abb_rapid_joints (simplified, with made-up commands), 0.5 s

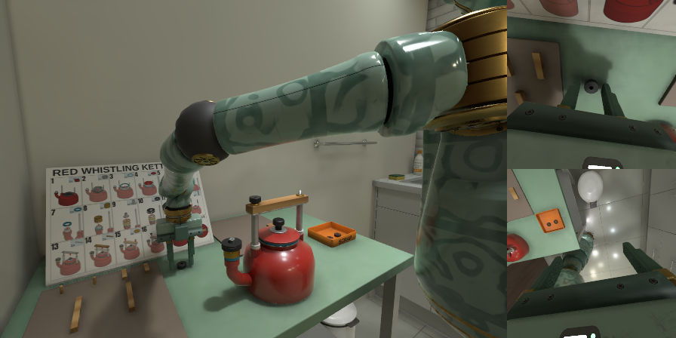R joints 164 51 -138 110 -86 108 -173, 381 -297 410, 3 0 -100, -1 -100 -1, 110. L joints 84 44 -109 55 -101 75 -19, 544 422 18, -1 -1 -100, -14 -99 1, 38. Torso joints 389. Base. Camera -42 570 345, 83 -54 -13, -54 -84 0
T_ROB_R: MoveAbsJ [164.1,51.1,-138.0,110.4,-86.5,108.1,-172.5], v10, fine, tool0;
T_ROB_R: g_MoveTo 110.0;
T_ROB_L: MoveAbsJ [83.6,44.4,-109.3,55.3,-101.0,75.1,-19.2], v10, fine, tool0;
T_ROB_L: g_MoveTo 38.3;
Set_torso [388.6];
Set_base [0.0,0.0,0.0];

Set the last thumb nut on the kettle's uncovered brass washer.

T_ROB_L: MoveAbsJ [83.0,44.0,-109.1,54.3,-100.8,74.7,-19.5], v10, fine, tool0;
T_ROB_L: g_MoveTo 34.3;
